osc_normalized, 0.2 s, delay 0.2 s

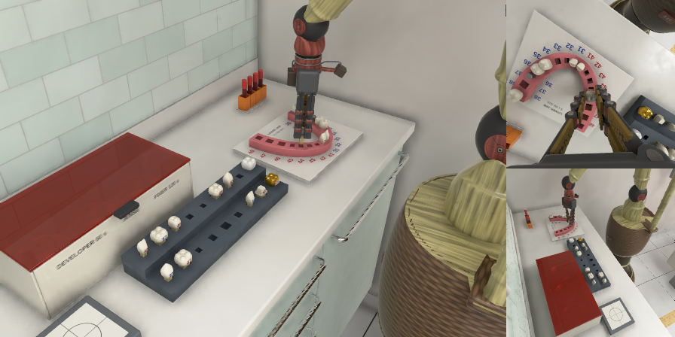R 509 -119 93, 1 0 -100, -53 85 0, 21. Camera 30 828 710, 45 -68 -58, -83 -56 0

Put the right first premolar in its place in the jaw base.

[0.003, 0.001, -0.079, 0.000, 0.000, 0.000, 1.00]
